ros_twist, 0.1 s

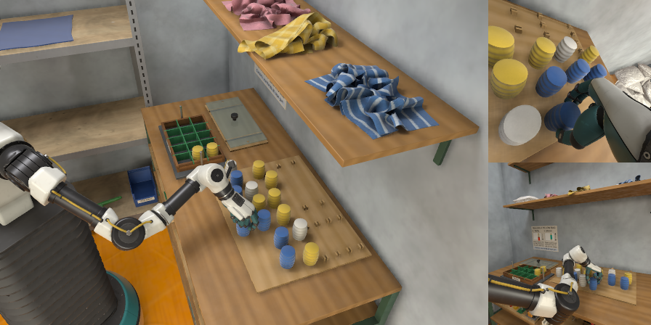R 426 -658 64, 0 0 -100, 18 -98 0, 44, tips 15 15 124, 24 75 125, 6 74 125, -10 40 63, -21 39 57. Base. Camera -306 -1186 1116, 62 44 -65, 59 -81 0

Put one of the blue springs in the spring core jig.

twist: {linear: {x: 0.000, y: 0.000, z: 0.090}, angular: {x: 0.00, y: 0.00, z: 0.00}}
gripper: {position: 0.030}
thumb: {thumb_x: 0.000, thumb_y: 0.000, thumb_z: 0.000}
index: {index_x: 0.000, index_y: 0.000, index_z: 0.000}
middle: {middle_x: 0.000, middle_y: 0.000, middle_z: 0.000}
ring: {ring_x: 0.000, ring_y: 0.000, ring_z: 0.000}
little: {little_x: 0.005, little_y: -0.010, little_z: -0.005}
cmd_vel: {linear: {x: 0.000, y: 0.000}, angular: {z: 0.00}}
